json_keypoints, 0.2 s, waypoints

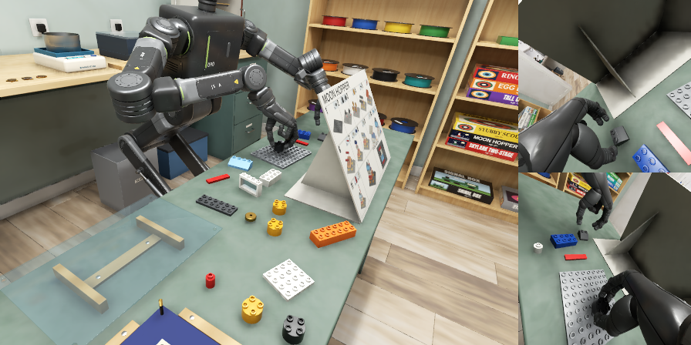R 469 -145 802, 0 0 -100, 79 61 0, 24, tips 15 27 124, 23 66 125, 6 66 125, -10 42 56, -22 41 51. L 528 89 819, 0 0 -100, -100 2 0, 46, tips 15 -17 124, 24 -77 125, 6 -78 126, -10 -40 66, -21 -39 60. Base. Camera 855 -919 1173, -44 76 -49, 84 54 8
{"right": {"points": [469.1, -144.8, 922.4, 451.2, -158.1, 802.5, 486.1, -131.2, 802.4], "thumb": [15.4, 26.9, 124.2], "index": [23.4, 65.8, 125.1], "middle": [6.0, 66.2, 125.0], "ring": [-10.5, 42.3, 55.9], "little": [-21.8, 41.4, 50.8]}, "left": {"points": [528.1, 89.2, 939.1, 495.0, 89.7, 819.2, 560.6, 88.7, 819.0], "thumb": [15.2, -16.8, 123.9], "index": [23.8, -77.4, 125.2], "middle": [6.0, -77.5, 125.6], "ring": [-10.0, -40.0, 66.0], "little": [-21.4, -39.5, 59.8]}, "base": [0.0, 0.0, 0.000]}

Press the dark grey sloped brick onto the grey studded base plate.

{"right": {"points": [469.5, -145.1, 916.6, 457.7, -153.8, 796.6, 480.8, -136.0, 796.6], "thumb": [17.5, 49.5, 117.0], "index": [21.8, 54.4, 121.5], "middle": [5.5, 55.8, 121.1], "ring": [-10.2, 42.2, 55.9], "little": [-21.1, 40.6, 51.5]}, "left": {"points": [528.2, 89.3, 938.9, 495.1, 89.9, 819.0, 560.7, 88.9, 818.8], "thumb": [15.3, -16.6, 124.0], "index": [23.8, -77.5, 125.0], "middle": [6.8, -76.9, 124.9], "ring": [-10.0, -40.1, 65.3], "little": [-21.2, -39.5, 59.9]}, "base": [0.0, 0.2, 0.000]}
